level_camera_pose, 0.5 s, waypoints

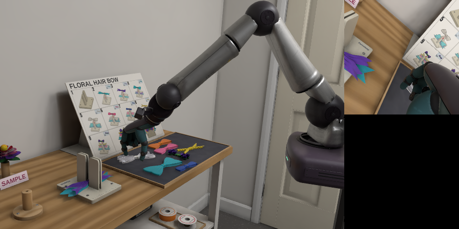R -102 414 1058, 0 100 0, -83 -1 56, 34, tips 15 14 124, 15 80 126, 6 44 74, -10 40 66, -22 39 59. Base. Camera 489, 1 25 97, 100 -5 0
R475604515500600500417499556034t500500500i500500500m500500500r500500500l500500500 B500500500

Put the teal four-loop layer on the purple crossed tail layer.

R501607535500600500418500557034r500500499l501501499
